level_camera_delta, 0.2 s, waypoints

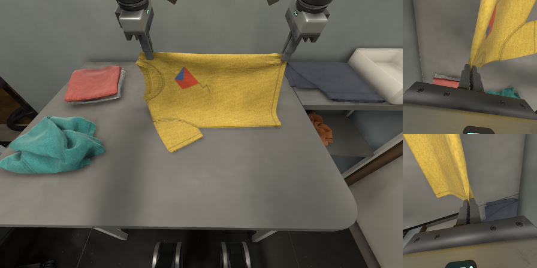R 239 221 475, 0 98 20, 1 -20 98, 4. L -147 219 478, 0 98 20, -1 20 -98, 4. Base. Head 0 50. Camera 1175, 0 77 64, 100 0 0

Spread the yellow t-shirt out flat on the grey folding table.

R500464506507500499498 L500464506508500500497 B500500500
